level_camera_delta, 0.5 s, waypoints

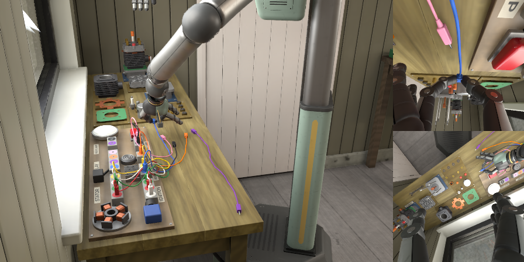R -189 232 1641, 0 100 0, -24 0 -97, 126, tips 0 -75 145, 23 74 147, 0 74 147, -23 74 147. L -165 631 1443, -14 78 60, -98 -2 -20, 5, tips 0 13 144, 23 -97 134, 0 -9 145, -23 -90 139. Base. Camera 686, 0 43 90, 100 1 0

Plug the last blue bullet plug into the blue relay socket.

R500500500500500500500 L475420430456500490495t500476488i500513508m500532480r500511506 B500500500
